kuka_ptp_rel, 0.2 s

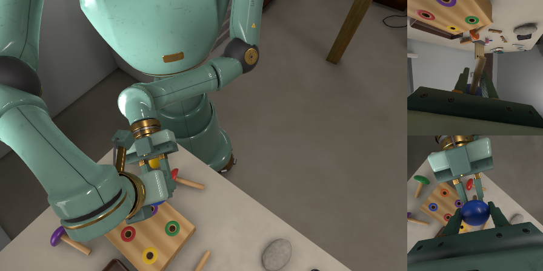R joints 76 15 -64 55 133 -131 87, 529 -107 1028, -32 22 -92, 5 98 21, 58. L joints 42 -8 -74 80 -6 -98 96, 519 -101 988, 94 3 -33, 4 98 21, 28. Torso joints 402. Camera 714 -29 1514, -50 8 -86, 25 97 -5

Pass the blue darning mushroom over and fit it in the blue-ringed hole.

R: PTP_REL {A1 -0.01, A2 0.08, A3 -0.02, A4 0.22, A5 0.04, A6 0.02, A7 0.13}
R: GRIP(48.1)
L: PTP_REL {A1 -2.10, A2 0.73, A3 0.11, A4 4.38, A5 -0.31, A6 -2.66, A7 -0.96}
L: GRIP(41.8)
